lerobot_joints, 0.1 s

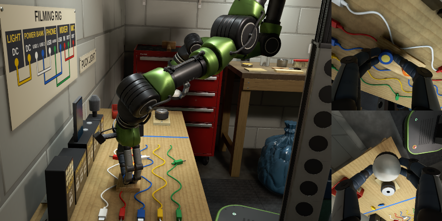R joints -35 1 94 -27 -65 -136, 471 -2 894, 0 0 -100, -100 7 0, 47, tips 0 -33 145, 12 32 146, -12 31 146. L joints 59 29 45 36 -85 70, 396 640 832, -4 4 -100, 72 -69 -6, 26, tips 0 22 145, 12 -21 146, -12 -23 147. Torso joints 754. Camera 89 1283 1232, 30 -91 -30, -94 -33 5
{"right_j1.pos": -34.9, "right_j2.pos": 1.1, "right_j3.pos": 94.0, "right_j4.pos": -26.6, "right_j5.pos": -64.5, "right_j6.pos": -136.0, "right_grip.pos": 38, "right_thumb_x.pos": 0.0, "right_thumb_y.pos": -32.8, "right_thumb_z.pos": 145.0, "right_index_x.pos": 11.5, "right_index_y.pos": 32.2, "right_index_z.pos": 146.1, "right_middle_x.pos": -11.5, "right_middle_y.pos": 31.0, "right_middle_z.pos": 146.3, "left_j1.pos": 59.3, "left_j2.pos": 28.8, "left_j3.pos": 45.3, "left_j4.pos": 35.9, "left_j5.pos": -84.9, "left_j6.pos": 69.9, "left_grip.pos": 21, "left_thumb_x.pos": 0.0, "left_thumb_y.pos": 21.9, "left_thumb_z.pos": 145.0, "left_index_x.pos": 11.5, "left_index_y.pos": -20.8, "left_index_z.pos": 146.1, "left_middle_x.pos": -11.5, "left_middle_y.pos": -22.6, "left_middle_z.pos": 146.6, "t1.pos": 753.8}

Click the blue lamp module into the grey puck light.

{"right_j1.pos": -34.9, "right_j2.pos": 1.1, "right_j3.pos": 94.1, "right_j4.pos": -26.6, "right_j5.pos": -64.5, "right_j6.pos": -136.0, "right_grip.pos": 26, "right_thumb_x.pos": 0.0, "right_thumb_y.pos": -7.2, "right_thumb_z.pos": 137.8, "right_index_x.pos": 11.5, "right_index_y.pos": 9.9, "right_index_z.pos": 139.5, "right_middle_x.pos": -11.5, "right_middle_y.pos": 8.7, "right_middle_z.pos": 139.6, "left_j1.pos": 59.3, "left_j2.pos": 28.2, "left_j3.pos": 47.5, "left_j4.pos": 35.7, "left_j5.pos": -86.4, "left_j6.pos": 70.5, "left_grip.pos": 19, "left_thumb_x.pos": 0.0, "left_thumb_y.pos": 22.9, "left_thumb_z.pos": 145.0, "left_index_x.pos": 11.5, "left_index_y.pos": -16.8, "left_index_z.pos": 146.1, "left_middle_x.pos": -11.5, "left_middle_y.pos": -24.1, "left_middle_z.pos": 146.3, "t1.pos": 753.7}
